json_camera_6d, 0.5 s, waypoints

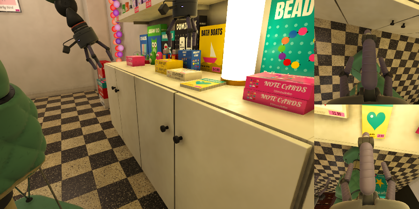R 97 -212 628, 4 94 34, 93 9 -34, 92. L -232 -171 743, 44 82 37, 83 -22 -52, 82. Camera 490, -4 -94 -34
{"right": {"position": [0.097, -0.212, 0.628], "rotation": [0.354, -0.328, 0.876, 0.935, 0.089, -0.344], "gripper": 0.092}, "left": {"position": [-0.232, -0.171, 0.743], "rotation": [0.342, -0.536, 0.772, 0.828, -0.217, -0.518], "gripper": 0.082}}

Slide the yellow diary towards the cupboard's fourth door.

{"right": {"position": [0.111, -0.161, 0.638], "rotation": [0.384, -0.328, 0.863, 0.923, 0.098, -0.373], "gripper": 0.089}, "left": {"position": [-0.164, -0.083, 0.724], "rotation": [0.303, -0.708, 0.638, 0.666, -0.321, -0.673], "gripper": 0.074}}
